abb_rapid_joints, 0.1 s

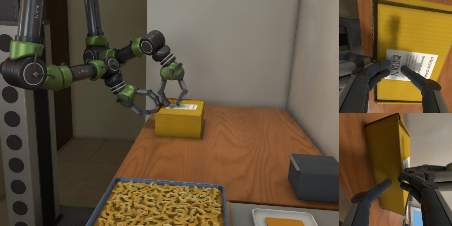R joints -59 -19 112 -26 -78 63, 397 -6 75, 94 -2 -34, 34 -2 94, 16, tips 0 -17 145, 12 17 147, -12 17 146. L joints -37 1 110 -24 -75 -146, 466 -10 100, 6 0 -100, 100 -3 6, 21, tips 0 20 146, 12 -18 147, -12 -19 147. Torso joints 641. Base. Camera 581 -1332 419, -9 96 -26, 99 10 3
T_ROB_R: MoveAbsJ [-59.1,-19.2,112.2,-26.3,-78.0,62.9], vmax, fine, tool0;
T_ROB_R: g_MoveTo 16.3;
T_ROB_R: Set_thumb [0.0,-16.7,145.2];
T_ROB_R: Set_index [11.5,16.5,146.5];
T_ROB_R: Set_middle [-11.5,16.8,146.5];
T_ROB_L: MoveAbsJ [-36.9,1.4,109.8,-24.3,-75.2,-146.0], vmax, fine, tool0;
T_ROB_L: g_MoveTo 21.1;
T_ROB_L: Set_thumb [0.0,19.6,145.8];
T_ROB_L: Set_index [11.5,-18.5,146.7];
T_ROB_L: Set_middle [-11.5,-18.8,146.6];
Set_torso [641.4];
Set_base [0.0,0.0,0.0];

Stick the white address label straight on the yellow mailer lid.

T_ROB_R: MoveAbsJ [-58.1,-19.2,111.5,-24.4,-78.3,61.5], vmax, fine, tool0;
T_ROB_R: g_MoveTo 1.4;
T_ROB_R: Set_thumb [0.0,-21.7,145.2];
T_ROB_R: Set_index [11.5,-9.6,132.4];
T_ROB_R: Set_middle [-11.5,-10.3,132.5];
T_ROB_L: MoveAbsJ [-36.8,1.6,109.9,-24.1,-75.4,-146.2], vmax, fine, tool0;
T_ROB_L: g_MoveTo 28.3;
T_ROB_L: Set_thumb [0.0,23.6,145.8];
T_ROB_L: Set_index [11.5,-24.9,147.6];
T_ROB_L: Set_middle [-11.5,-23.7,147.6];
Set_torso [640.1];
Set_base [0.1,0.0,0.0];
